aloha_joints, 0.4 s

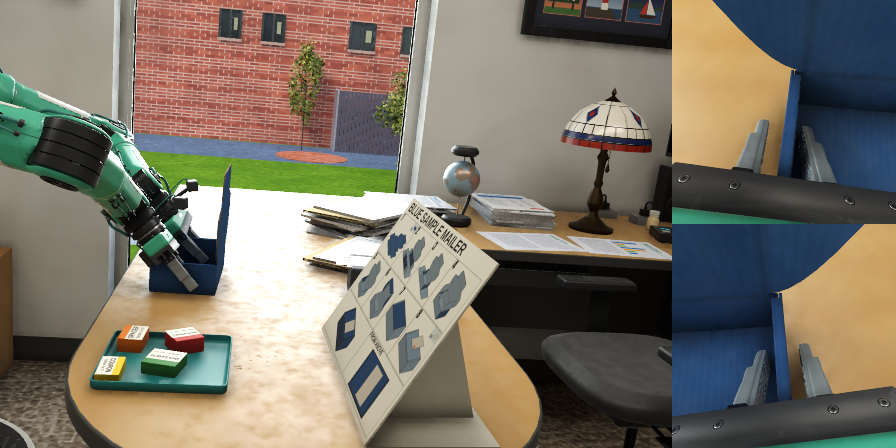R joints 83 26 -113 107 -147 79 -82, 619 -105 25, 66 -15 -74, -6 -99 15, 32. L joints 65 33 -90 106 22 -77 73, 642 113 26, 69 6 -72, -10 -98 -18, 32. Torso joints 552. Base. Camera 628 -1559 502, 19 96 -22, 98 -17 9
[1.138, 0.571, -1.577, 1.846, 0.383, -1.351, 1.268, 0.29, 1.451, 0.456, -1.971, 1.866, -2.574, 1.372, -1.429, 0.29, 0.552, 0.000, 0.000, 0.000]

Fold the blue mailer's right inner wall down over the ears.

[1.183, 0.639, -1.488, 1.985, 0.526, -1.372, 1.307, 0.29, 1.511, 0.537, -1.886, 2.006, -2.502, 1.373, -1.381, 0.29, 0.551, 0.000, 0.000, 0.000]
